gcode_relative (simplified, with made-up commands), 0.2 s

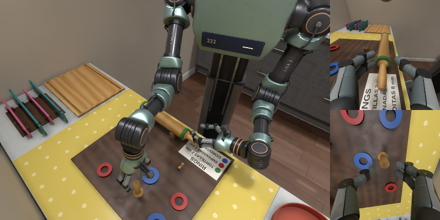R 636 -166 129, 10 -3 -99, 95 -31 10, 45, tips 0 -32 145, 12 31 147, -12 31 147. L 363 -24 145, -30 -92 -26, -95 31 0, 42, tips 0 30 145, 12 -29 146, -12 -29 147. Base. Camera 860 48 767, -63 -29 -72, -40 91 -1

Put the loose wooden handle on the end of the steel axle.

T1 G91 G1 X0.5 Y0.7 Z-0.2 A0.0 B0.0 C0.0 S45.7
T2 G91 G1 X0.6 Y0.7 Z-0.2 A0.0 B0.0 C0.0 S41.4
M100 (base) -0.1 -0.4 0.0
